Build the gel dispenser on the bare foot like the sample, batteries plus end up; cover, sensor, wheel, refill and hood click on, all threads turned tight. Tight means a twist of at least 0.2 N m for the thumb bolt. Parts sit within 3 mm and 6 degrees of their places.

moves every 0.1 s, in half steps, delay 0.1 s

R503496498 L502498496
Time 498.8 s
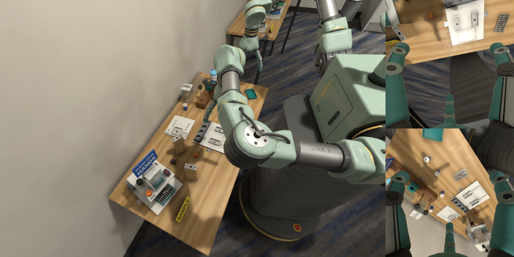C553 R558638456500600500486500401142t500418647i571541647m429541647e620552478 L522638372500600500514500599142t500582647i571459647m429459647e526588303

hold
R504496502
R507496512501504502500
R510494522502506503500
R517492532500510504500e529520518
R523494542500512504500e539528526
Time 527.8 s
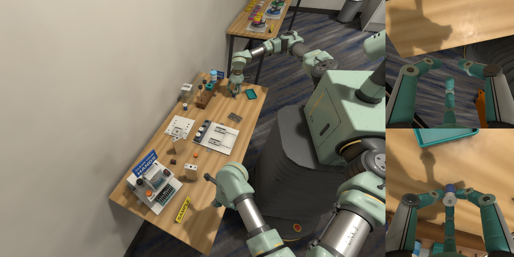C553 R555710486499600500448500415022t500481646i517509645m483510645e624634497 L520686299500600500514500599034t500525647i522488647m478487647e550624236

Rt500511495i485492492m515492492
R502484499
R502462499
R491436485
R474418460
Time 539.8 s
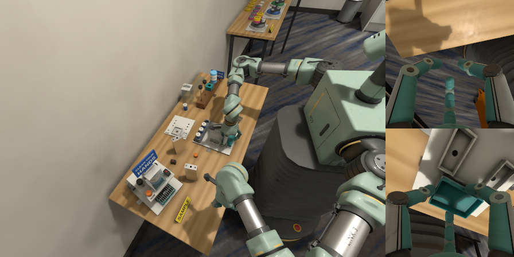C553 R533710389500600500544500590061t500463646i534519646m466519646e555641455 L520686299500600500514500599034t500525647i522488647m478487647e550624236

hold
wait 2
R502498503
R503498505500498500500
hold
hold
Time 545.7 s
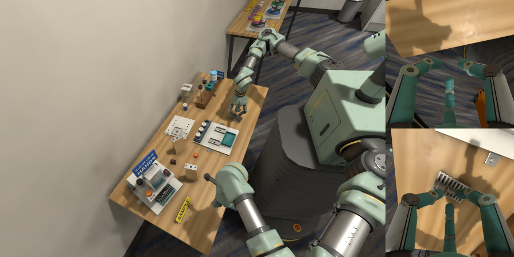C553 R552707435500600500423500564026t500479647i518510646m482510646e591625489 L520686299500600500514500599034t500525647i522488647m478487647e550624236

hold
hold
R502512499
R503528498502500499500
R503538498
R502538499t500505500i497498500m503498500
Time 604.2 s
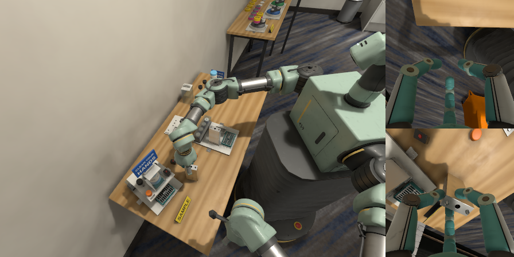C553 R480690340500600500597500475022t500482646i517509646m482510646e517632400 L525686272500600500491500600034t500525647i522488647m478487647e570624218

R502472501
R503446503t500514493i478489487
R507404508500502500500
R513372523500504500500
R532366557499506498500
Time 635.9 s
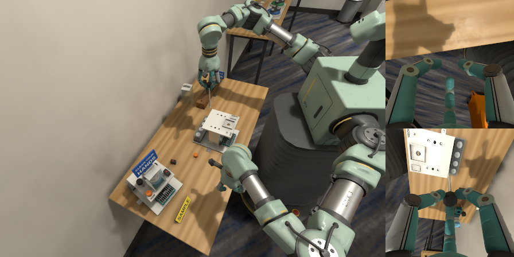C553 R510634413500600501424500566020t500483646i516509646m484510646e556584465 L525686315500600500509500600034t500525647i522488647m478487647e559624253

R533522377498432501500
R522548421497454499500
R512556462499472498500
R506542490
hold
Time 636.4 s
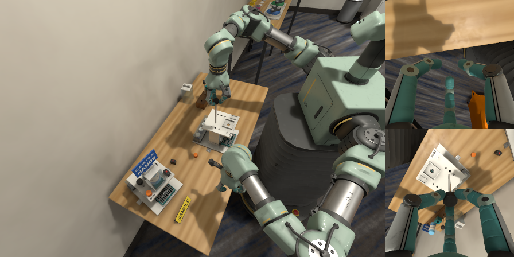C553 R515638390500600500404500526020t500483646i516509646m484510646e551585451 L525686315500600500509500600034t500525647i522488647m478487647e559624253

R505508502498500501500
R503500501
hold
hold
hold
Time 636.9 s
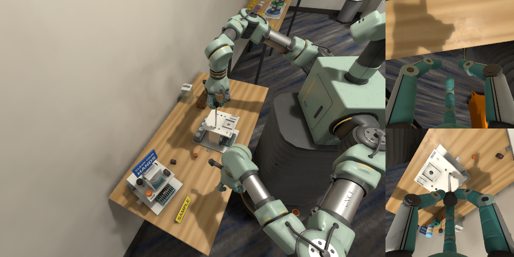C553 R515641389500600500403500525020t500483646i516509646m484510646e550587451 L525686315500600500509500600034t500525647i522488647m478487647e559624253

hold
R503498505
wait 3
R502496504
hold
hold
R504502503499500503500
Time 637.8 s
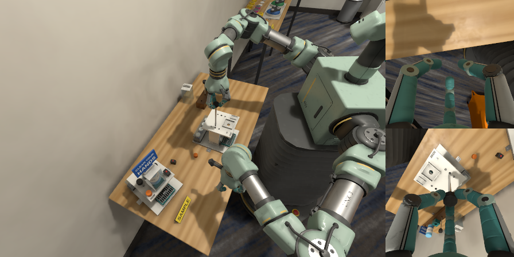C553 R515641390500600500403500525020t500483646i516509646m484510646e550587451 L525686315500600500509500600034t500525647i522488647m478487647e559624253

R504508500496500505500
hold
hold
hold
hold
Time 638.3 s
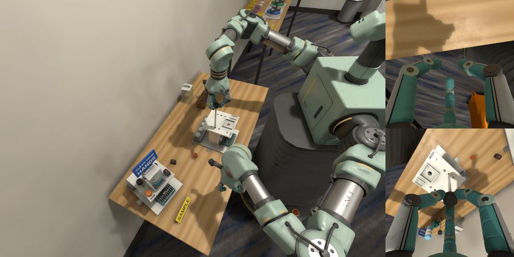C553 R515642390498600498403499525020t500483646i516509646m484510646e550588453 L525686315500600500509500600034t500525647i522488647m478487647e559624253

R504498503
hold
R504500503
hold
R503502501
R503504501
R503504501
R504504503
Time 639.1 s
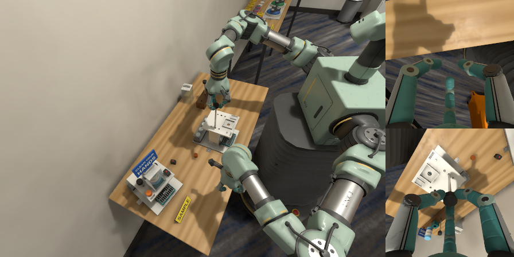C553 R515643389498600498403499525020t500483646i516509646m484510646e549588453 L525686315500600500509500600034t500525647i522488647m478487647e559624253

R504508503
R504518503
R504522503
hold
R503506501
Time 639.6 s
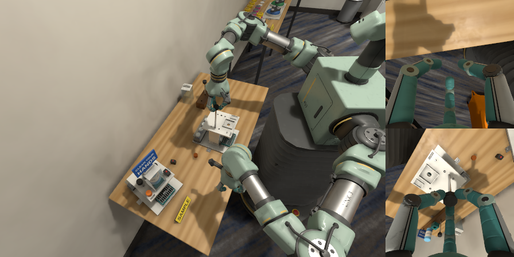C553 R516646390498600498403499525020t500483646i516509646m484510646e549590454 L525686315500600500509500600034t500525647i522488647m478487647e559624253

hold
hold
hold
Ri474486483
R504500503
R504518503
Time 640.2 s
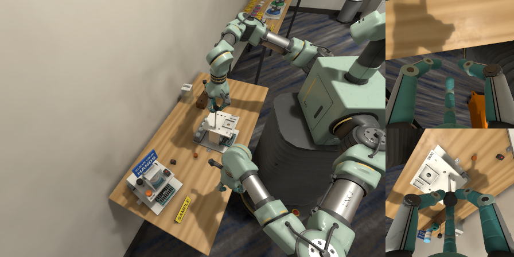C553 R516647389498600498403499525020t500483646i516509646m484510646e549591454 L525686315500600500509500600034t500525647i522488647m478487647e559624253

R502540504
R502568504
R502586504
R504600503e480574506
R504602503
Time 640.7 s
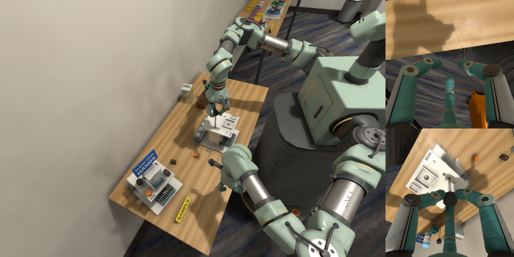C553 R516656390498600498403499525020t500483646i516509646m484510646e547597455 L525686315500600500509500600034t500525647i522488647m478487647e559624253

R503594501
R503580501
R503560501
R504542503
R502522504m525487484
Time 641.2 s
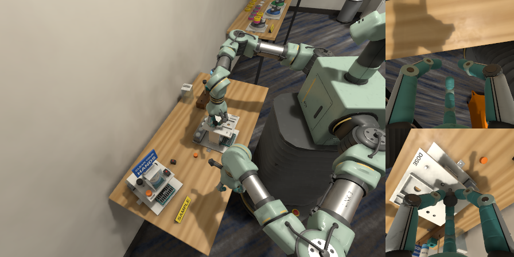C553 R516675390498600498403499525020t500483646i516509646m484510646e544609455 L525686315500600500509500600034t500525647i522488647m478487647e559624253

hold
hold
hold
R502500504500550500500
R503500501500598500500
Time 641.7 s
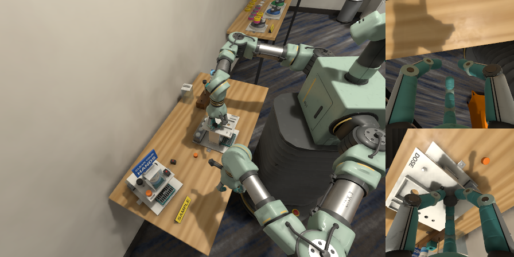C553 R516678390498600498403499525020t500483646i516509646m484510646e544611456 L525686315500600500509500600034t500525647i522488647m478487647e559624253

R503500501500638500500e495530494
R503500501500652500500
R501500502500658500500
R501498502500658500500
R501500502500658500500e494538489
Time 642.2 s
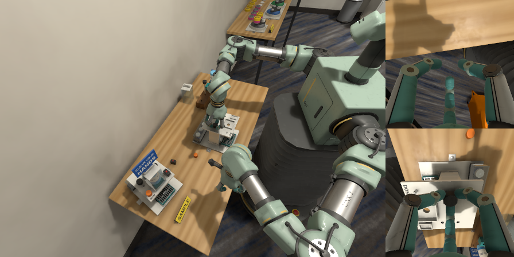C553 R516678389497600500454499589020t500483646i517509646m485510646e543616455 L525686315500600500509500600034t500525647i522488647m478487647e559624253

R501500502500660500500i473487482m523486485
R501500502500660500500
R502500504500660500500
R502498504500658500500e496542488 Le496502500
R502500504500658500500
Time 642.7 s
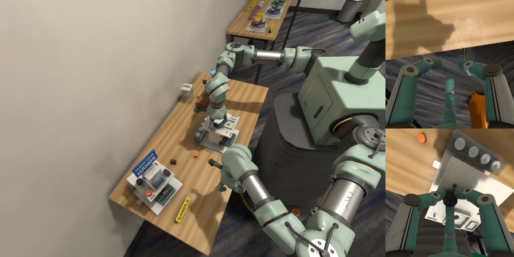C553 R515678389499600502560499580020t500483646i516509646m484510646e542622453 L525686315500600500509500600034t500525647i522488647m478487647e559624253

R502500504500660500500
R502498504500660500500
R504498503500660500500e501546488
R504500503500658500500
R504500503500658500500
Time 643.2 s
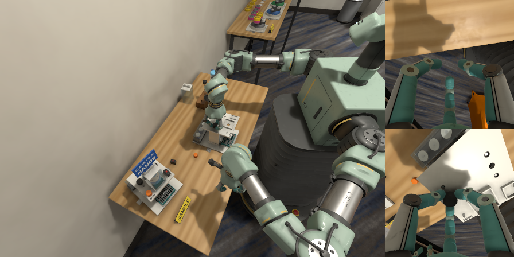C553 R515678390501600502598499482020t500483646i516509646m484510646e542631452 L525686315500600500509500600034t500525647i522488647m478487647e559624253

R504500503499658498500
R504500503499654498500
R504500503500650500500e504524498
R504500503500646500500
R504498503500646500500e503514501
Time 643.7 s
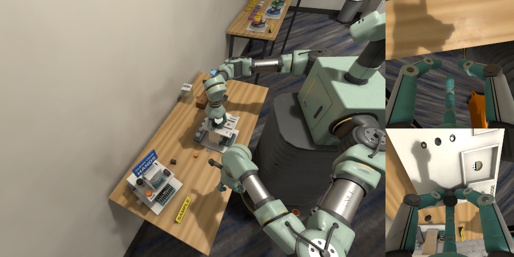C553 R515678390503600499529499404020t500483646i516509646m484510646e543639451 L525686315500600500509500600034t500525647i522488647m478487647e559624253

R504500503500644500500e503514501
R504500503500644500500
R504498503500624500500
R504498503498582501500
hold
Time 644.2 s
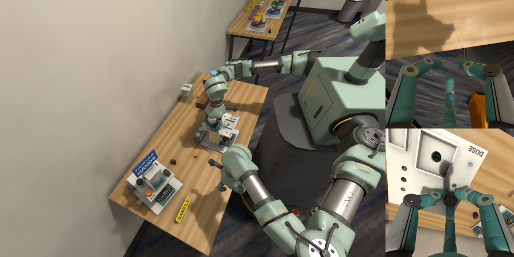C553 R515678390501600498436499423020t500483646i516509646m484510646e544642451 L525686315500600500509500600034t500525647i522488647m478487647e559624253

hold
R503498501500504500500
hold
hold
R503498501500494500500t501515492i478489487m519488488
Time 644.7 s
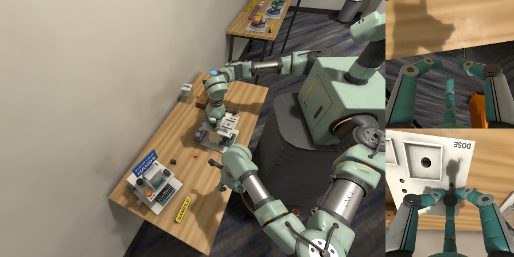C553 R515678390500600497423499436020t500483646i516509646m484510646e544644451 L525686315500600500509500600034t500525647i522488647m478487647e559624253

R503500501500482500500t500506497i491496496m508495496e499490503
R501498502501444502500t500499500i501500500m500501500e495458512
R501498502503404501500t500498500i502501500m499501500e492432515
R501498502504372503500t500497500i503501500m498502500
R503498501504358503500t500497500i503501500m498502500
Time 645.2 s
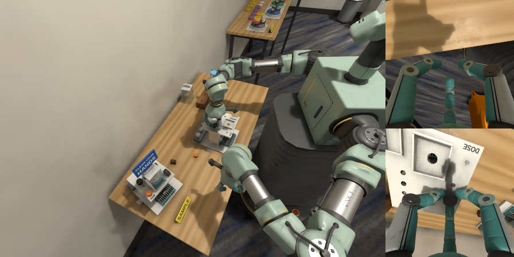C553 R515678390500600498442499419024t500481646i518511646m482510646e543638452 L525686315500600500509500600034t500525647i522488647m478487647e559624253

R503496501501354502500m498502500
R503496501501354502500t500498500
R503496501500354500500t500498500i501501500m498501500
R503496501500352500500t500498500i501501500
R504496503500352500500
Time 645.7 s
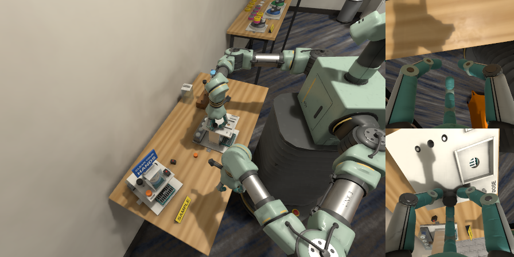C553 R515678390500600500538500407031t500477646i520512646m480512646e543627454 L525686315500600500509500600034t500525647i522488647m478487647e559624253

R504498503500352500500t500498500
R504498503500352500500
R503498501500352500500
R501496502500352500500e500474496
R501496502500352500500
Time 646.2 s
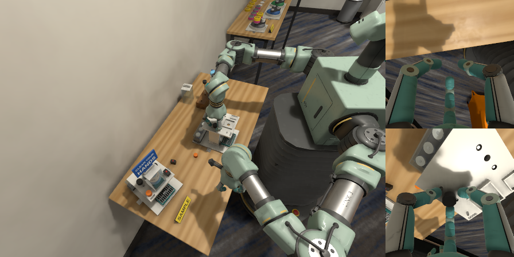C553 R515678390500600500599500485034t500475646i521512646m479513646e543619455 L525686315500600500509500600034t500525647i522488647m478487647e559624253

R501498502500352500500
R503498501500352500500
R503498501500352500500
R504496503500352500500
R504496503500352500500
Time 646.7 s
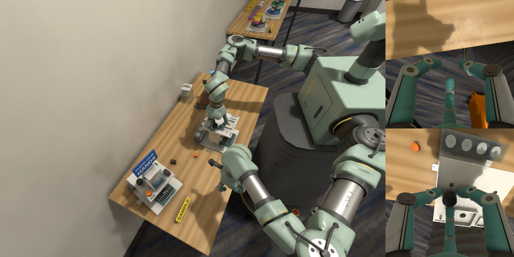C553 R515678390500600500563500578034t500475646i521512646m479513646e543613454 L525686315500600500509500600034t500525647i522488647m478487647e559624253

R502498504500352500500
R501498502500352500500
R501498502500352500500
R503496501500352500500
R503498501500352500500
